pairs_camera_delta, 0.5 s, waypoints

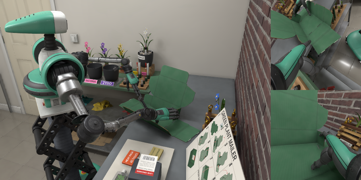R 171 168 1348, 20 49 85, 93 -37 0, 96, tips 1 -4 122, 21 128 108, 4 131 108, -12 131 104, -31 125 84. L -35 8 1651, -8 82 56, -62 -49 62, 96, tips 15 -21 125, 27 -145 96, 4 -152 104, -9 -29 74, -19 -29 76. Base. Camera 1650, -4 -89 -45

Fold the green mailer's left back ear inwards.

R: position x=+0 y=+5 z=+3 rotation rx=+0.5 ry=+0.6 rz=-0.6 thumb thumb_x=-2 thumb_y=-2 thumb_z=-1 index index_x=-3 index_y=+2 index_z=-2 middle middle_x=+2 middle_y=-3 middle_z=+1 ring ring_x=+0 ring_y=+0 ring_z=+1 little little_x=+0 little_y=+0 little_z=-1 | L: position x=+71 y=+22 z=+8 rotation rx=+1.0 ry=+3.6 rz=+1.5 thumb thumb_x=+0 thumb_y=+0 thumb_z=+0 index index_x=+0 index_y=+0 index_z=+0 middle middle_x=+0 middle_y=-4 middle_z=-5 ring ring_x=-1 ring_y=-4 ring_z=-6 little little_x=+1 little_y=-2 little_z=-10 | base forward=+0 left=+0 turn_left=+0.0
